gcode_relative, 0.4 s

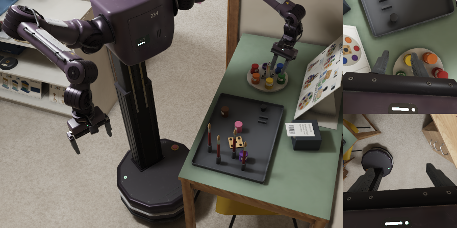R 425 -418 429, 0 0 -100, 0 -100 0, 110. L 356 543 161, 8 -40 -91, -98 -20 0, 47. Base. Camera 1311 -625 1447, -59 35 -73, 57 82 -8

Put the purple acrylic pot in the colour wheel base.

T2 G91 G1 X49.6 Y-82.9 Z-14.9 A-2.4 B-0.4 C-5.3 S46.6
